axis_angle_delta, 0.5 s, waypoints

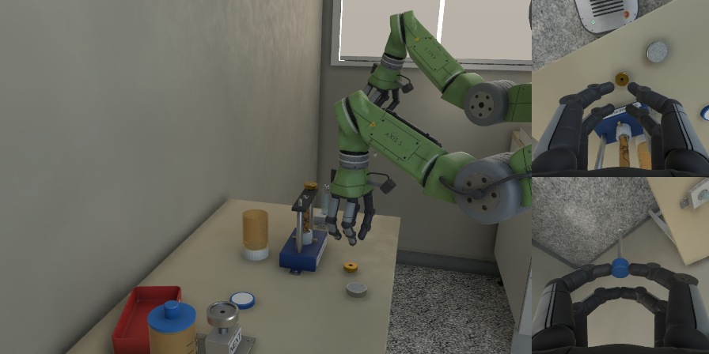R 536 -414 250, 31 -15 -94, 43 90 0, 17, tips 19 -16 131, 18 17 131, -18 5 130, -18 -6 130. L 432 30 84, 0 0 -100, 21 98 0, 18, tips 19 17 147, 18 -16 146, -18 -16 146, -18 16 147. Base. Camera 119 941 519, 47 -83 -31, -87 -49 0

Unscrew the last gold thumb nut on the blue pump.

right position: 0.0 0.0 0.0; gripper: 0.3; thumb: 0.0 1.4 -0.8; index: 0.3 -2.3 -1.5; middle: 0.0 -2.1 -1.5; ring: 0.0 2.0 -1.5
left position: 2.2 -1.2 7.2; rotation: 0.00 0.00 -1.00 52.9; gripper: 1.8; thumb: 0.0 0.0 0.0; index: 0.0 -0.1 0.0; middle: 0.0 -0.1 0.0; ring: 0.0 0.1 0.0
base: 0.0 0.0 0.0
